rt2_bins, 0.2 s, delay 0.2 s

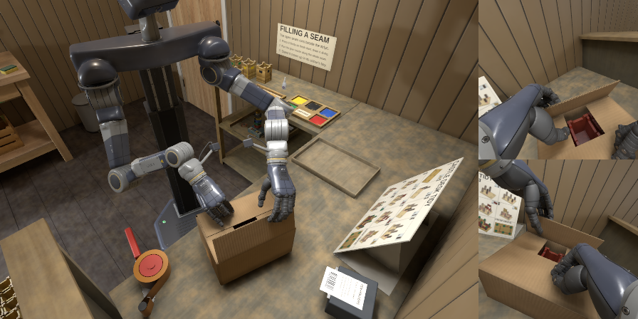R 553 35 163, 19 37 -91, 98 -1 20, 0, tips 14 41 123, 21 50 125, 4 49 125, -11 46 119, -27 87 110. L 647 115 222, 10 -43 -90, -99 2 -12, 50, tips 15 -15 124, 21 -80 125, 4 -81 125, -12 -81 121, -27 -81 109. Base. Camera 1048 -147 862, -67 31 -67, 44 90 -3

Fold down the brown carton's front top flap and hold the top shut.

0 128 128 129 128 128 128 255 128 128 128 128 128 128 128 128 128 128 128 128 128 128 128 118 128 112 128 128 128 127 128 128 128 128 128 128 128 129 128 128 129 128 128 128 128 128 128 128
